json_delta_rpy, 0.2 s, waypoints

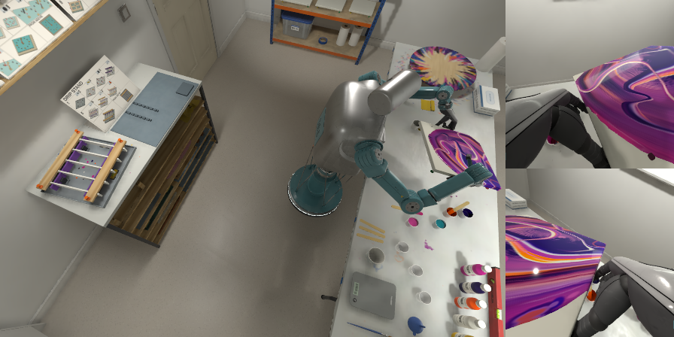R 571 -179 291, -16 27 -95, 99 -3 -17, 61, tips 15 -7 123, 15 95 126, 6 43 74. L 565 176 231, -15 -57 -81, -98 0 18, 73, tips 15 19 119, 16 -95 126, 6 -43 74. Base. Camera -312 -871 1430, -12 43 -89, 98 22 -3

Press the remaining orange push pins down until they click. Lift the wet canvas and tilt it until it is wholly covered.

{"right": {"position": {"x": 1.0, "y": 9.5, "z": 21.0}, "rotation": {"roll": -5.7, "pitch": 5.8, "yaw": 0.7}, "grip": 0.62, "thumb": {"thumb_x": 4.3, "thumb_y": 0.7, "thumb_z": 0.2}, "index": {"index_x": 4.1, "index_y": -2.0, "index_z": 1.0}, "middle": {"middle_x": 0.0, "middle_y": 0.1, "middle_z": 0.0}}, "left": {"position": {"x": -4.9, "y": -10.4, "z": -10.7}, "rotation": {"roll": -6.2, "pitch": 4.7, "yaw": -1.3}, "grip": 0.72, "thumb": {"thumb_x": 3.6, "thumb_y": -1.0, "thumb_z": 0.4}, "index": {"index_x": 4.9, "index_y": 2.8, "index_z": 1.2}, "middle": {"middle_x": 0.0, "middle_y": -0.1, "middle_z": 0.0}}, "base": {"forward": 0.1, "left": 0.0, "turn_left": 0.0}}
